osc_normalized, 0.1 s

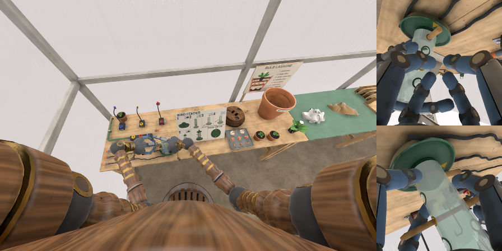R 497 200 79, 23 64 -73, 25 69 68, 159, tips 0 -50 179, 38 4 184, 0 128 170, -36 6 184. L 485 292 121, 40 -57 -72, 3 79 -61, 25, tips 0 23 179, 20 0 177, 0 -21 178, -21 0 179. Base. Camera 100 4 1060, 52 2 -85, 3 -100 0

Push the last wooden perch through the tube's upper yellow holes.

[-0.001, -0.003, 0.028, 0.000, 0.000, 0.000, -0.60, 0.000, 0.000, 0.000, 0.000, 0.000, 0.000, 0.000, 0.000, 0.000, -0.012, -0.001, -0.004, -0.008, 0.007, 0.002, 0.000, 0.000, 0.000, 0.60, 0.000, 0.000, 0.000, 0.016, 0.000, -0.002, 0.000, 0.000, 0.000, 0.000, 0.000, 0.000, 0.000, -0.001, -0.001]
